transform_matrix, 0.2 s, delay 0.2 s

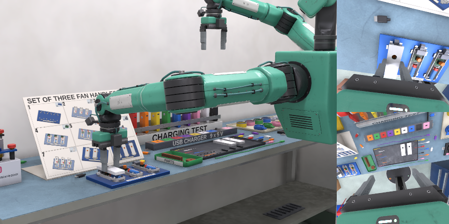R 536 36 1236, 0 0 -100, 0 -100 0, 110. L 449 630 849, 0 0 -100, 1 -100 0, 37. Base. Camera -766 1495 1255, 73 -67 -15, -68 -73 0
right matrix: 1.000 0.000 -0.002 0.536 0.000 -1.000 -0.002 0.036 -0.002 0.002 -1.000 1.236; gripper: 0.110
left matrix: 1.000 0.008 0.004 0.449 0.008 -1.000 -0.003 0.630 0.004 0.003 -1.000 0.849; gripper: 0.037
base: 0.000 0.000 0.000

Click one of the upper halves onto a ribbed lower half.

right matrix: 1.000 0.000 -0.001 0.536 0.000 -1.000 -0.002 0.036 -0.001 0.002 -1.000 1.236
left matrix: 1.000 0.008 0.004 0.449 0.008 -1.000 -0.003 0.630 0.004 0.003 -1.000 0.844; gripper: 0.027
